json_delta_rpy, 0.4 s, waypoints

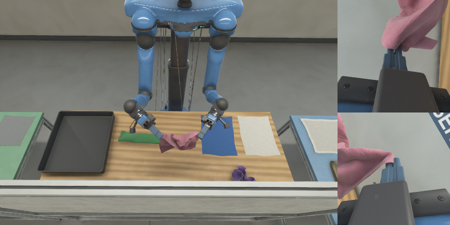R 642 -119 465, 71 70 -9, 36 -24 90, 2. L 607 93 390, 80 -57 -19, -16 11 -98, 2. Base. Camera 1026 -81 1278, -54 0 -84, -1 100 1

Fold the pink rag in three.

{"right": {"position": {"x": -9.4, "y": 39.6, "z": 41.4}, "rotation": {"roll": -14.3, "pitch": -5.7, "yaw": 3.4}, "grip": 0.00}, "left": {"position": {"x": -7.0, "y": -6.4, "z": -48.2}, "rotation": {"roll": -0.4, "pitch": -0.6, "yaw": -3.8}}, "base": {"forward": 0.0, "left": 0.2, "turn_left": 0.0}}
